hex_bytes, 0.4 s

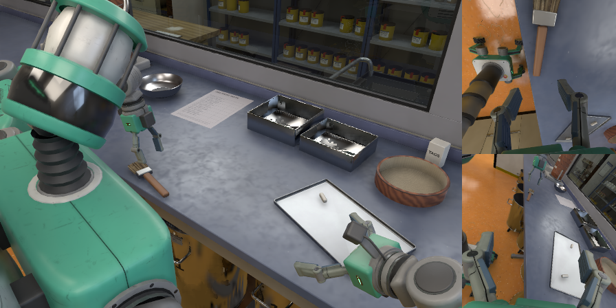R 157 501 490, -48 37 79, 77 -25 58, 116. L -234 606 939, 21 97 -10, 55 -3 84, 58. Base. Camera 736, -1 54 84, 100 1 0

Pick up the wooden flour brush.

7FD8017FD80080080000084782D8D37E8B459787F2800800800
